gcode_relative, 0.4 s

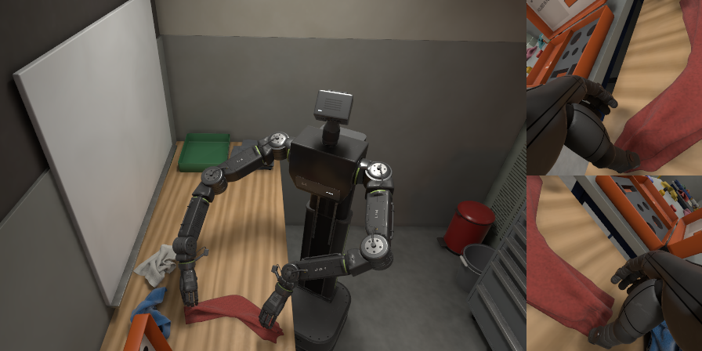R 638 -254 84, 1 -1 -100, 72 69 0, 60, tips 12 3 104, 17 75 105, 3 76 105, -10 76 102, -23 75 92. L 561 35 81, 0 -1 -100, -97 22 0, 59, tips 12 -3 104, 18 -76 105, 3 -75 105, -11 -76 102, -23 -74 92. Base. Camera 1221 365 1254, -70 -40 -59, -51 86 2

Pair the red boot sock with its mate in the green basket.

T1 G91 G1 X-54.1 Y-13.9 Z17.9 A-0.3 B-0.2 C-1.7 S60.0
T2 G91 G1 X-16.3 Y9.3 Z19.3 A0.1 B-0.1 C-8.5 S59.6
